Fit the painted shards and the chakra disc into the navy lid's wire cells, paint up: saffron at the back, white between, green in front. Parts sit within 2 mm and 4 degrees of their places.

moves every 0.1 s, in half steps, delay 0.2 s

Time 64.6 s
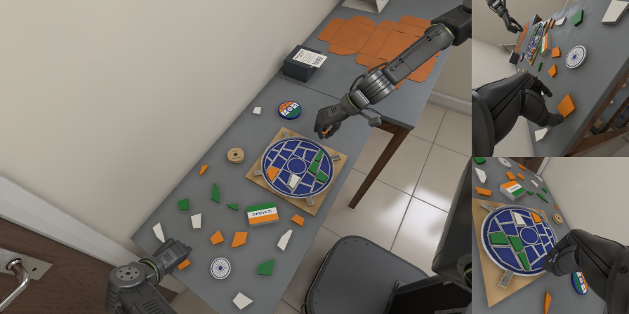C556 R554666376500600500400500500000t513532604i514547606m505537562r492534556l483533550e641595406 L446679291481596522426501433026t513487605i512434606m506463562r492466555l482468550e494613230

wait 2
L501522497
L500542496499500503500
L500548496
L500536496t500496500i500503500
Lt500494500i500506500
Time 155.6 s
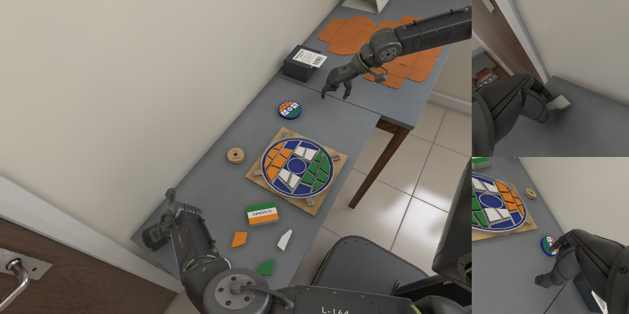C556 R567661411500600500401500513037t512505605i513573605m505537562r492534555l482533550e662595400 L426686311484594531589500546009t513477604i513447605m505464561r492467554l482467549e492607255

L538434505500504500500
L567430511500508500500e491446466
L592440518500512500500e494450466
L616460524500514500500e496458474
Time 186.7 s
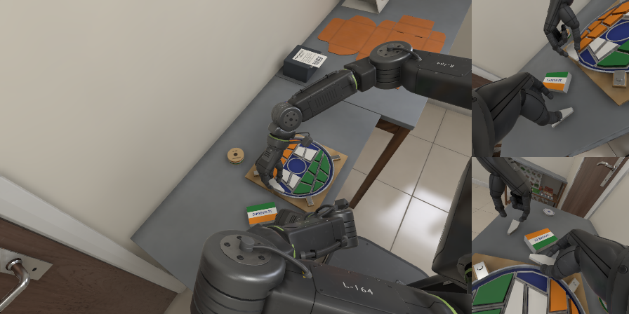C556 R515676342520594473421499438008t513526604i513556605m505537560r492534553l482533548e590618392 L519675306500600501585501447017t513482604i513440606m505463562r491466556l482467550e494581261

R508512502 L497512495
hold
hold
L502498499
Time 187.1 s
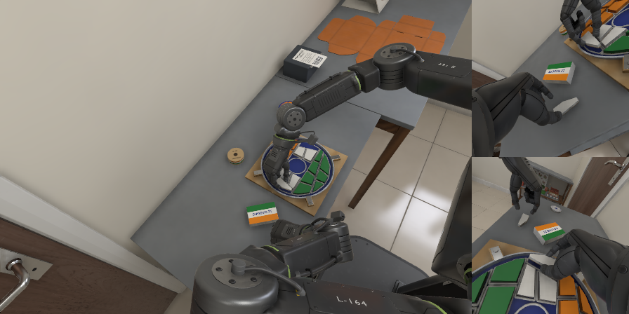C556 R519680344522594473424500435008t513526604i513556605m505537560r492534553l482533548e594621394 L517679302500600500585500447017t513482604i513439606m505463563r492466556l482467550e492585255

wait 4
R502500499
R501500497
hold
hold
hold
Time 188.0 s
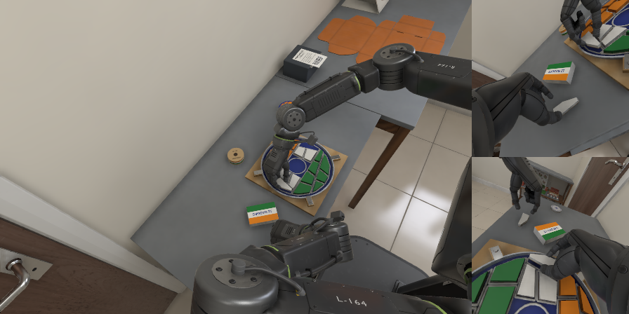C556 R519680344522594473424500435008t513526604i513556605m505537560r492534553l482533548e594621393 L517679302500600500585500447017t513482604i513439606m505463563r492466556l482467550e492585255

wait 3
R503502501 L502522499
R501504502501500502500 L502544499
R501506502 L502548499e495554499
R501506502t500502500i500498500 L502534499t500498500i500503500e497544495
Rt500501500i500499500 L502516499t500495500i500506500e496524489
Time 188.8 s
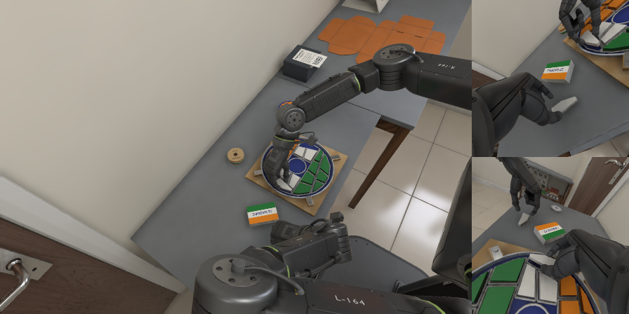C556 R519681344522594474424500435008t513526604i513556605m505537560r492534553l482533548e594621393 L517683302500600500585500447017t513482604i513439606m505463563r492466556l482467550e492590256

Rt500499500i500501500 L502506499500500500500
Ri500501500 Lt500496500i500506500
R502498499t500498500i500502500 Lt500496500i500506500
Rt500498500i500502500 Li501507500
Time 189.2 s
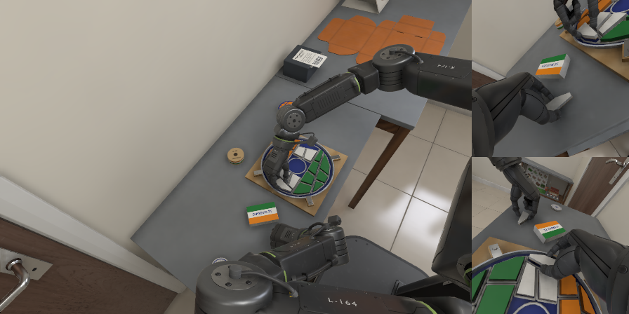C556 R519682345522594474424500435008t513525605i513556606m505537560r492534553l482533548e594621393 L517686302500600500585500447011t513478604i513444606m505463563r492466556l482467550e492593255

Rt500497500 Lt500499500i501504499m500500499r500500499l501500499
hold
R502496499 L503500498m500500498r500500498l500500498
R502488499t500498500i500499500 L503490498t500498499
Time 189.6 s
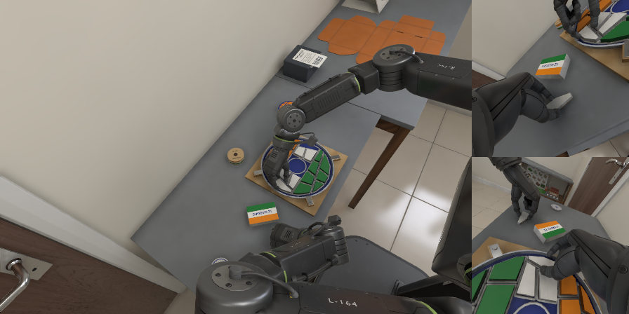C556 R519682344522594474424500435012t513523604i513558606m505537560r492534553l482533548e594621393 L517686302500600500585500447009t513477605i513447606m505463562r492466555l482467550e492593255

R504478502t500496500i500501500 L503476501500502500500e499492482
R512464512503504501500t500491500i500507500m500500501r500500501l500500501 L507452517500508500500e501470490
R524456525504510502500t500487500i500513500 L515436537500520500500e504450502
R541456550506518503500t500487500i500513500m500500502r500500502l500500502 L527432570500536500500e510442529
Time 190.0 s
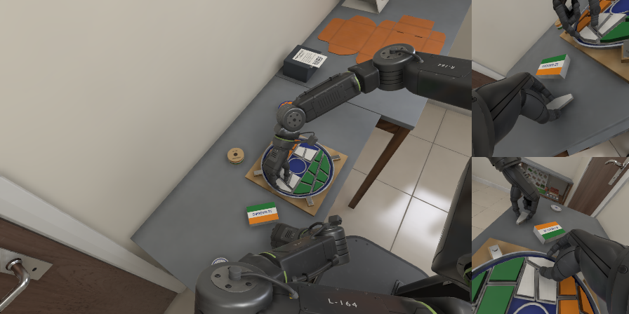C556 R519679345522594474424499435015t513520604i513559606m505537560r492534553l482533548e595620394 L517684302500600500584500446010t513478604i513447606m505463561r492466554l482467548e491592253

R556464571509526507500 L537440599500552500500e510464533
R570476591511532507500 L547458623500564500500e508504537
R578486600511536507500 L552476639500572500500e506524545
R583490605513538506500 L553488645502576499500e515518568
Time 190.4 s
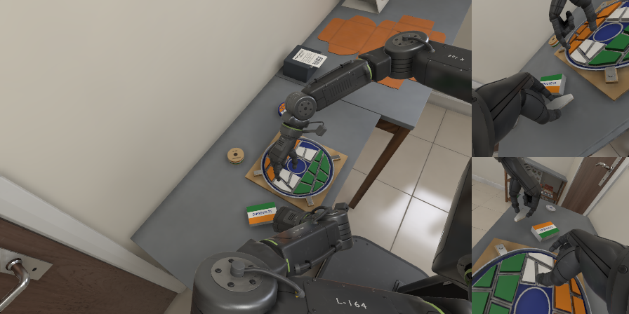C556 R524673351518595476419500442035t513507604i513572606m505537562r492534555l482533550e603615399 L520675312500600500574500433010t513478604i513447606m505463561r492466554l482467548e493585257

R583488605513538506500 L555494649502578499500e528496590
R583480605515538505500 L556498650503580498500e540482604
R583476605516538504500 L556498650502580499500t501497499m500500499r500500499e545490604
R583470605516538504500 L555502649502580499500e551504602
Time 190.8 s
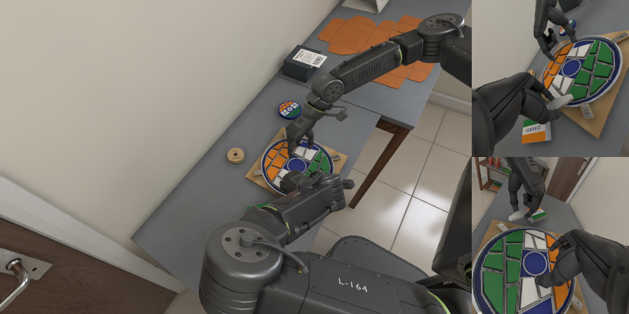C556 R537671369508598480408500461036t513506604i513573606m505537562r492534555l482533550e623609405 L528672335500600499541499409010t512478604i513447606m505463561r492466554l482467548e495587267

R580470604515538503500 L553506645502578499500e555522600
R578470600515538503500 L550514635503572498500e561526596
R574470598516538500500 L545518624505564497500e560546585
R571472593516536500500 L537524601506552499500e546576561
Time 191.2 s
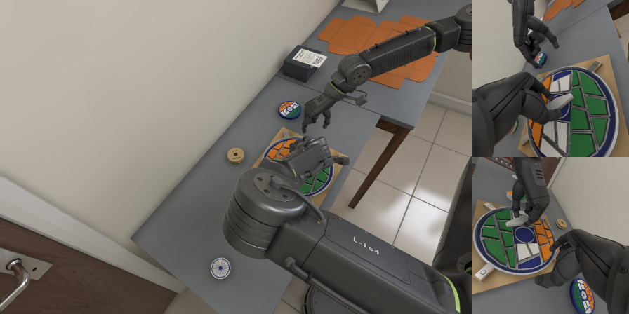C556 R550667387501599488402499482036t513506604i513573606m505537562r492534555l482533550e643604405 L538673360499600497496497400010t513477604i513447606m505463560r492466553l482467548e503586285

R567474586515532498500 L528530579506540499500e529598534
R555478570511526498500 L516530546504524500500e517592518
R540484553508520498500 L507526519503512498500e509566507
R526488531506512499500 L502516503e503538501
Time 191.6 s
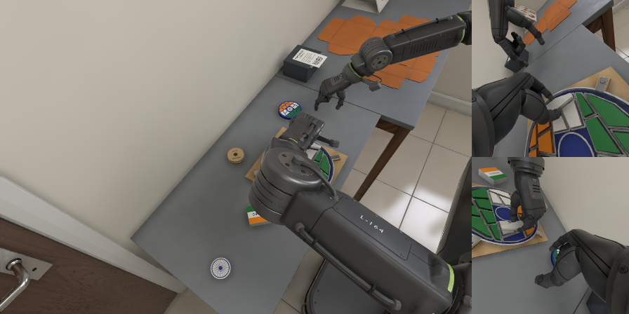C556 R562663404499600496400499503036t513506604i513573606m505537562r492534555l482533550e657600401 L544676379499600499464499407009t513477604i513447606m505463560r492466553l482467548e512596297

R514494515
R505496504
hold
hold
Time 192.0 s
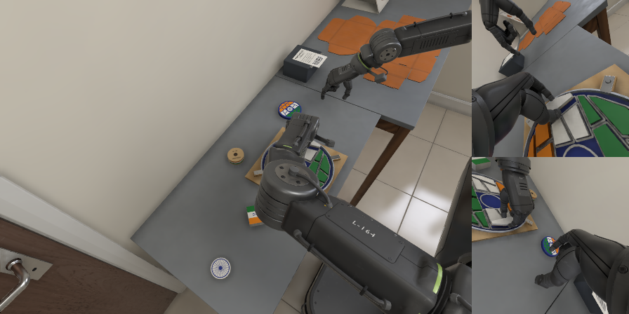C556 R567661411500600500401500512036t513506604i513573606m505537562r492534555l482533550e663599399 L545680382500600500459500409009t513477604i513447606m505463560r492466553l482467548e512604298

hold
hold
hold
R499498494 L500498496
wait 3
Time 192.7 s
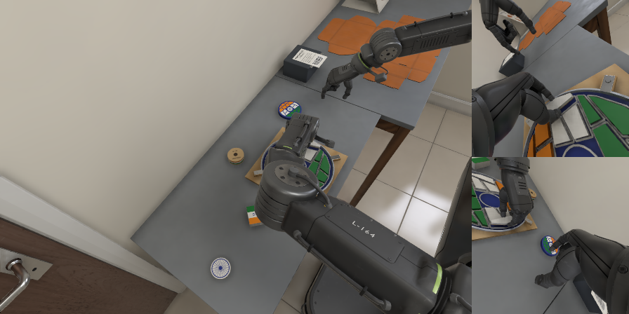C556 R568661412500600500401500512036t513506604i513573606m505537562r492534555l482533550e662599399 L545680381500600500459500409009t513477604i513447606m505463560r492466553l482467548e512604297

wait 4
L501502497t501497500i500503499l501500499
L499504498m500500499e502516499
L499506498t501496500e501524497
L499506498t500497500i500502500e501524497
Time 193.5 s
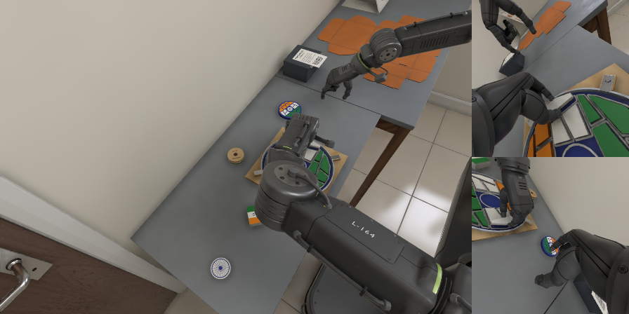C556 R567661411500600500401500512036t513506604i513573606m505537562r492534555l482533550e662599399 L545680381500600500459500409010t513477604i513447606m505463560r492466553l482467548e512604297

Lt500499500i500501500e501518497
Lt500501500i500499500m500500501
Lt500502500
Lt500502500i500498500
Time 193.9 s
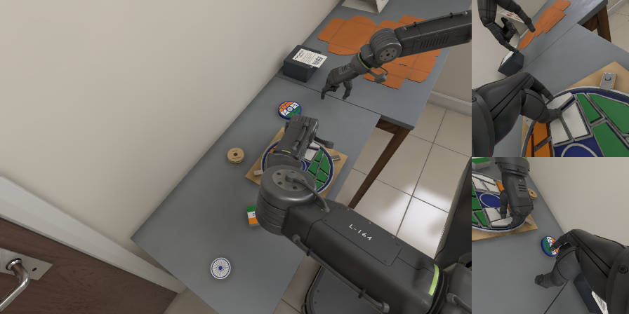C556 R567661411500600500401500512036t513506604i513573606m505537562r492534555l482533550e662599399 L545681382500600500459500409010t514477605i513446606m505463559r492466553l482467547e512607296

Lt500503500i500497500
hold
hold
Lt500502500
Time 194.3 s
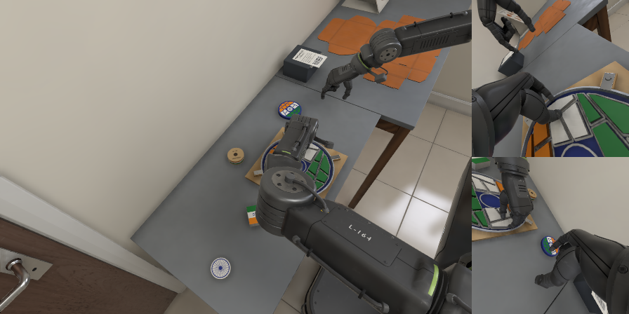C556 R567661411500600500401500512036t513506604i513573606m505537562r492534555l482533550e662599399 L545681382500600500459500409013t514480605i513445606m505463560r492466553l482467547e512607296

hold
L501496497t500501500
L501488497
L499476494t500502500i500497500r500500501l500500501
L489464481500502500500t500507500i500491500m500500501r500500502
L475458461500506500500t500513500i500486500m500500502l500500501
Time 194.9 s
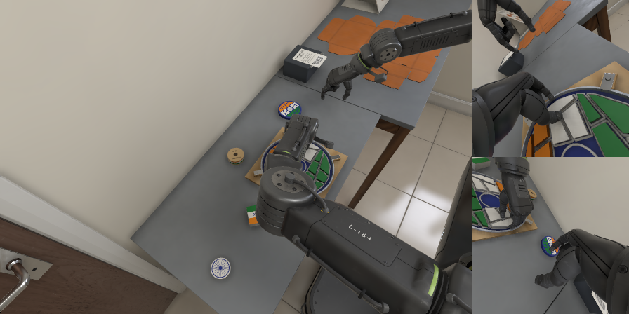C556 R567661411500600500401500512036t513506604i513573606m505537562r492534555l482533550e662599399 L545681382500600500459500409016t513482605i513443606m505463560r492466553l482467547e512607296

L453458432500510500500t500516500i500483500l500500501
L432464405500514500500t500511500r500500501l500500501
L412474382500518500500m500500501l500500501e429490388
L404486369498522501500e433502367
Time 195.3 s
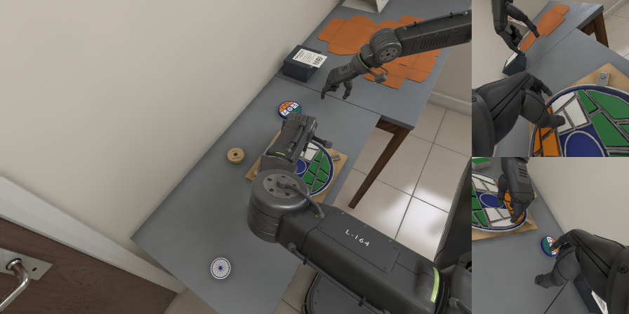C556 R567661411500600500401500512036t513506604i513573606m505537562r492534555l482533550e662599399 L540674375500600500456500410039t513496605i513426606m505463562r492466555l482467549e504602287

L397492361498524501500t499500500e444508361
L398496358497524499500e456516359
L395500358499522498500e468518356
L395500358499522498500e481520365
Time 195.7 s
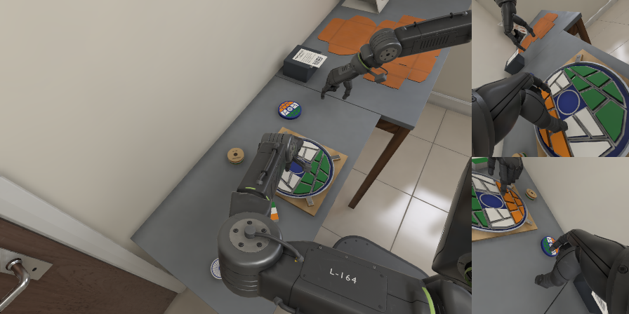C556 R567661411500600500401500512036t513506604i513573606m505537562r492534555l482533550e662599399 L526672357499600501447500415044t513499605i513423606m505463562r492466555l482467550e496602271

L395500358499522498500e492516368
L395500358497524499500e501510379
L395500358497524499500e508508391
L395500358497524499500e511504405
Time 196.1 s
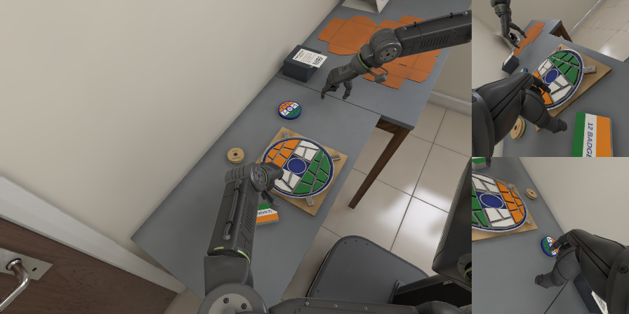C556 R567661411500600500401500512036t513506604i513573606m505537562r492534555l482533550e662599399 L507672331500600501436500423043t512499605i513423606m505463562r492466555l482467550e491605242

L395502358497522499500e514502417
L396506359498522501500e515502431
L403514367500522500500e514502445
L412520378500520500500
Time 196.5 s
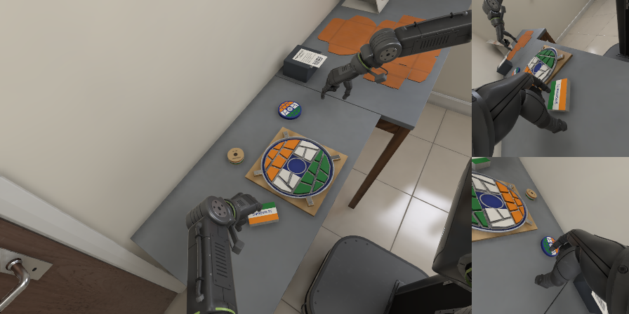C556 R567661411500600500401500512036t513506604i513573606m505537562r492534555l482533550e662599399 L489672308500600500426500433043t512499605i513423606m505463562r492466555l482467550e494605226

L430526402498516501500
L448528428498512501500
L470526457
L486520480
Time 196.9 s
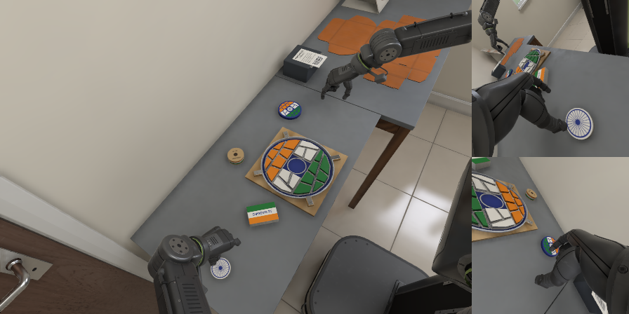C556 R567661411500600500401500512036t513506604i513573606m505537562r492534555l482533550e662599399 L475675289500600501419500441043t512499605i513423606m505463562r492466555l482467550e495606221

L498512492
L501506497
hold
hold
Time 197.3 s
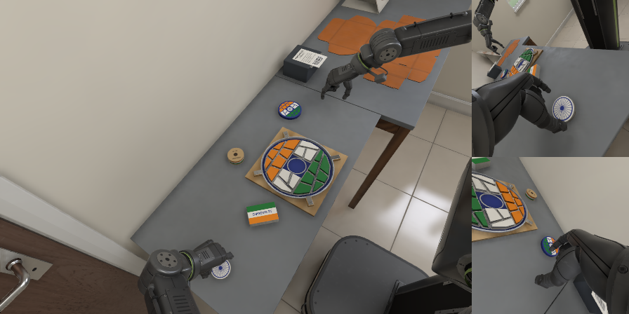C556 R567661411500600500401500512036t513506604i513573606m505537562r492534555l482533550e662599399 L473678285500600500418500442043t512499605i513423606m505463562r492466555l482467550e495608221

hold
hold
hold
L503498501
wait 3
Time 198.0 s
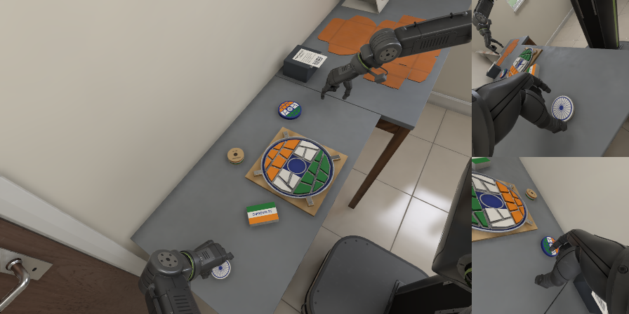C556 R567661411500600500401500512036t513506604i513573606m505537562r492534555l482533550e662599399 L473679285500600500418500442043t512499605i513423606m505463562r492466555l482467550e495608221

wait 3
L502522499
L503544501499500498500
L503548501
L502536499t500499500i499501500
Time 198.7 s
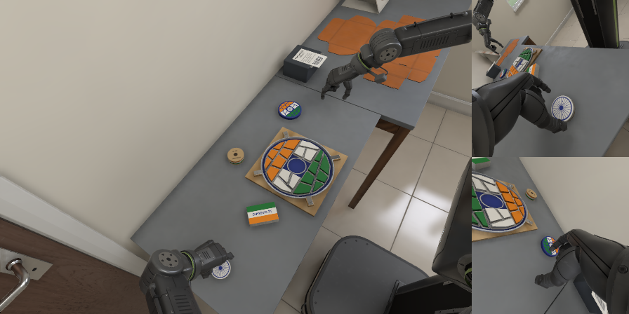C556 R567661411500600500401500512036t513506604i513573606m505537562r492534555l482533550e662599399 L473681285500600500418500442043t512499605i513423606m505463562r492466555l482467550e495609222

Lt500497500i499503500
L502506499
Lt500497500i500503500
Lt500497500
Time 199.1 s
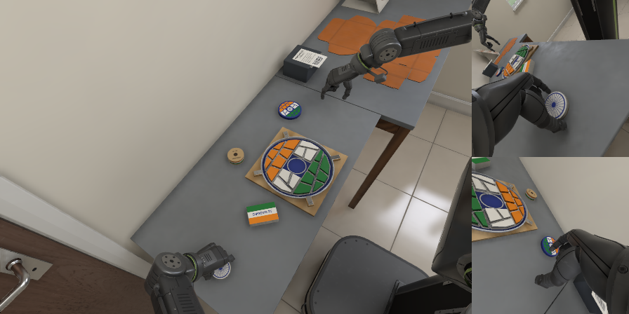C556 R567661411500600500401500512036t513506604i513573606m505537562r492534555l482533550e662599399 L473686285501600500418500442041t512497605i512425606m505463562r492466555l482467550e495611224

Li500502500
Lt500497500i500502500
Lt500497500i500502500
Li500503500
Lt500497500
Lt500501500i500499500
Lt501498500i501501500m500500499r500500499
L502496499m500500498r500500498l500500499
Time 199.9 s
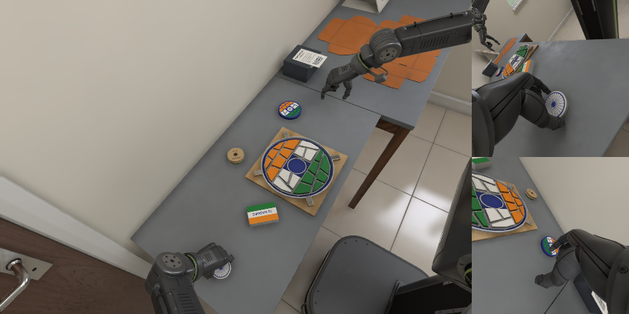C556 R567661411500600500401500512036t513506604i513573606m505537562r492534555l482533550e662599399 L473686286500600500418500442034t512493605i512428606m505463562r492466555l482467550e495612224

L502488499m500500497l500500498
L503476501i500502500r500499498
L513454513500494500500t500497500
L527436530500486500500m500500499e500468484
L549432555500474500500e500464484
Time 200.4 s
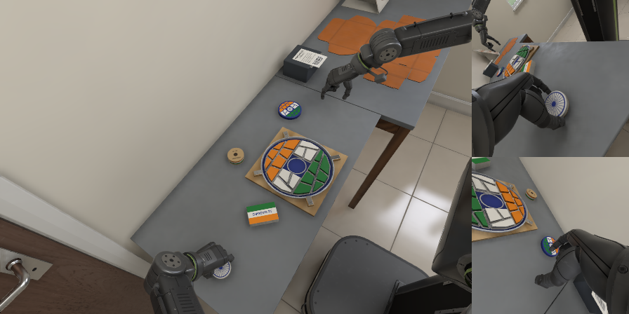C556 R567661411500600500401500512036t513506604i513573606m505537562r492534555l482533550e662599399 L473684286500600500418500442034t513492605i513429606m505463560r492466553l482467548e495611223

L567440579500466500500i500503500e497468495
L583458602500458500500
L593476615502452499500l501500499
L600488622502448499500
